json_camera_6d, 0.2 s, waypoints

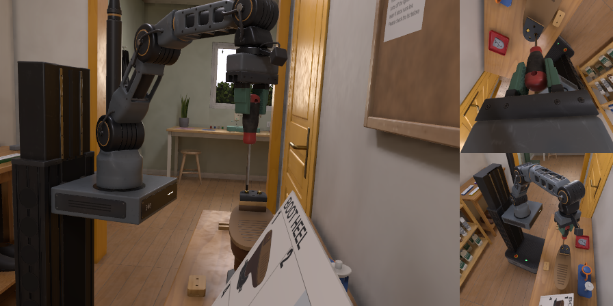R 42 -92 760, -4 99 13, -82 4 -57, 31. Base. Camera 390, 5 -99 -14
{"arm": {"position": [0.042, -0.092, 0.760], "rotation": [0.566, 0.135, -0.813, -0.823, 0.041, -0.566], "gripper": 0.031}, "base": [0.000, 0.000, 0.000]}

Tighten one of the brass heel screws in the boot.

{"arm": {"position": [0.041, -0.089, 0.761], "rotation": [0.148, 0.136, -0.980, -0.988, -0.027, -0.153], "gripper": 0.021}, "base": [0.000, 0.000, 0.000]}
